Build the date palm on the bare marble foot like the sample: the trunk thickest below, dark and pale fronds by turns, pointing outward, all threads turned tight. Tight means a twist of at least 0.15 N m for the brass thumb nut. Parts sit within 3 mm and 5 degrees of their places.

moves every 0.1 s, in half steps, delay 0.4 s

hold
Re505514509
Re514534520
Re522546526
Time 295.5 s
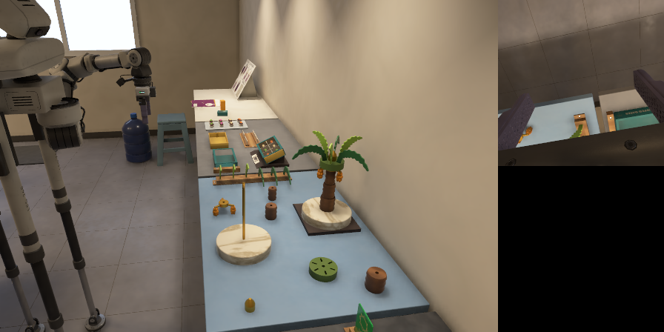C524 R399597578499600500483500598110e315557604

Re523540521
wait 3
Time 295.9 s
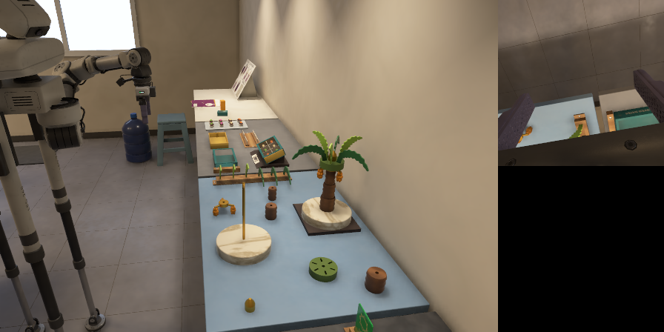C524 R399597579499600500483500598110e316560606

B501499501
B504494504
B508488508
B512481512
B516476516
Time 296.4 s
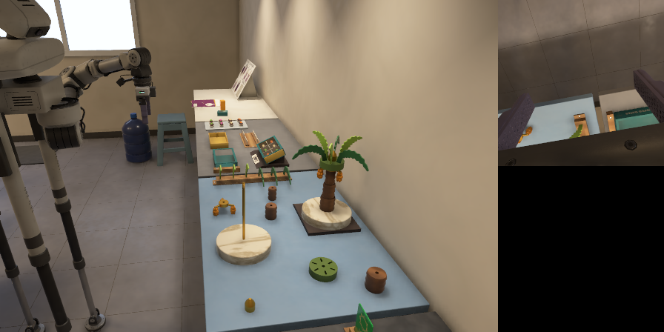C524 R399597579499600500483499598110e319565609

B519471519
B522466522
B525462525
B527460527
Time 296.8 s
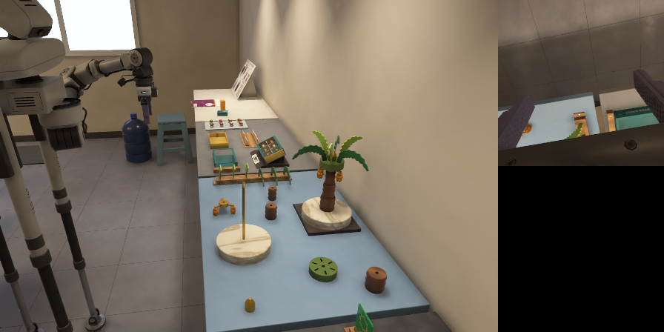C524 R401597577499600500481499598110e321565606

B528459528
B529458528
B529458528
B528459528
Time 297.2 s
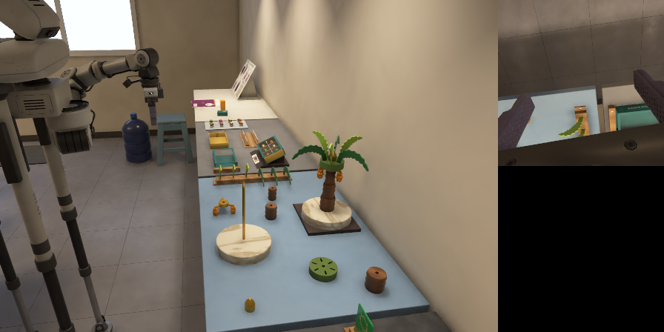C524 R408597573499600500474499597110e326565596

B526461526
B524464524
B521468521
B518473518
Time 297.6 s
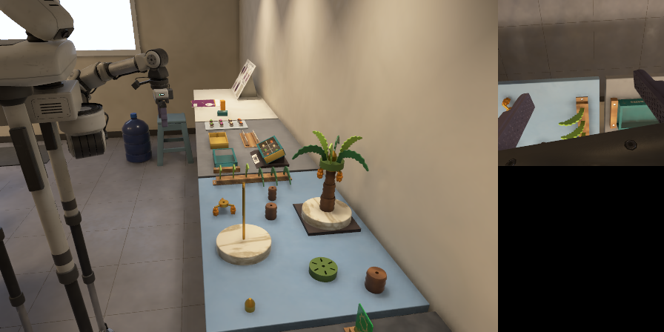C524 R418597568499600500467499594110e335565584

B514479514
B510485511
B506491507
hold
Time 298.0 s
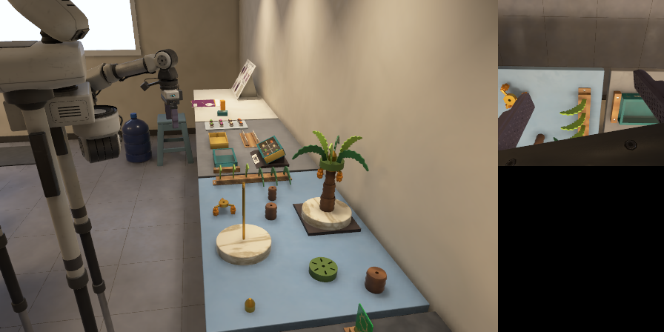C524 R427597564499600500460499592110e343565575

hold
hold
hold
hold
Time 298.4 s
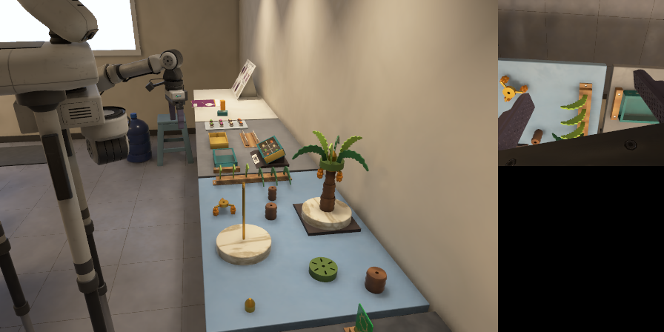C524 R432597562499600500457499590110e346565571

R521496494498496501466
R544490488497492503500
R570486471498488505500
R583488454496484506500e599460525
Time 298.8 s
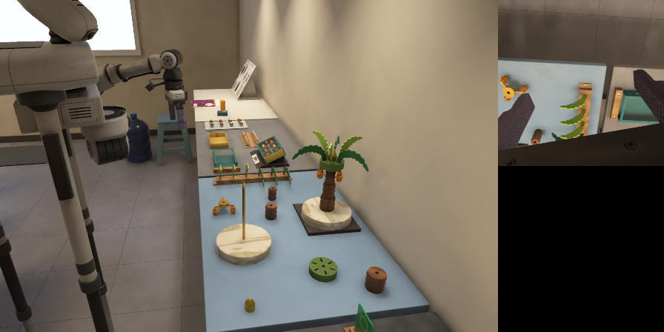C524 R431597563499600500457499590110e346565571

R589492430495480508500e617470529
R589498413493476509500e632488532
R586504399491472510500e629482518
R582510394491470510500e627488508
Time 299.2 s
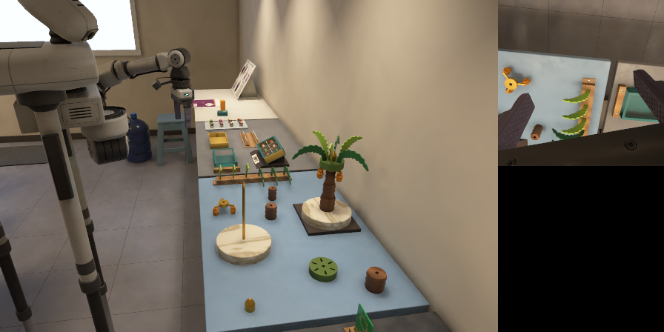C524 R440595560497600499452500588110e355559573

R577514392489468511500e630506505
R576516390487466511500e631522502
R576520390486464509500e624526494
R576522388485462510500e617528486
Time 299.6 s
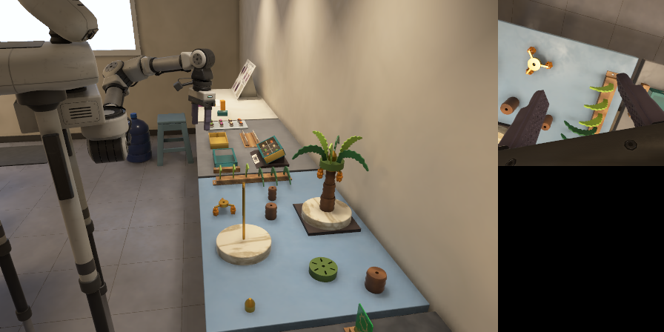C524 R458595543491599493438500579076e381554579

R578526390484460508500e611534482
R580528393482460509500e605542478
R582532394481460507500e593538474
R583534396481458505500
